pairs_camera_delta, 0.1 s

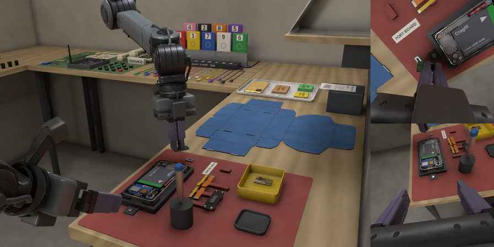R -158 120 580, 37 25 89, 90 15 -42, 90. L -20 52 875, 7 97 24, -95 14 -29, 8. Base. Camera 426, -2 -93 -37

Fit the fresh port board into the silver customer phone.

R: position x=+0 y=+0 z=+0 | L: position x=-7 y=+8 z=-20 rotation rx=+0.6 ry=+17.8 rz=+7.4 grip=-8 | base forward=+0 left=+0 turn_left=+0.0
